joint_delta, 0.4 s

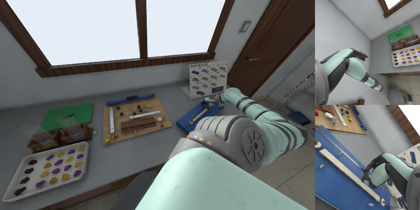R joints -51 52 43 83 118 -57 -33, 101 -696 905, 0 0 -100, 98 -21 0, 0, tips 15 32 90, 16 45 92, 5 37 54. L joints 13 130 20 107 143 -83 55, 385 328 1345, 0 0 -100, -100 0 0, 81, tips 13 10 103, 18 -89 104, 3 -90 105. Torso joints 318. Base. Head -52 44. Camera 68 -65 1450, 41 -57 -72, -79 -62 4

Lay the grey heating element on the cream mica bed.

R535483475471484508471500t501503499i500497498m500500500 L500500500500500500500500 B500500500
